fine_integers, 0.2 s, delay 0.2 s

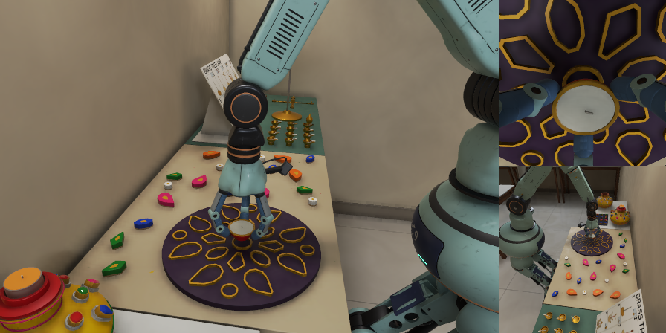R 420 58 815, 0 0 -100, 1 100 0, 48, tips 0 -30 146, 29 17 146, -28 17 146. Base. Camera 350 611 1209, 10 -90 -43, -99 -12 3
42002,5810,81471,124,31398,61,4792,0,-2953,14608,2874,1679,14595,-2831,1708,14604,0,0,0

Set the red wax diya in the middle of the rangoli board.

41914,5526,80113,120,31398,69,3307,0,-1915,14246,1479,862,14086,-1370,949,14106,5,-13,0
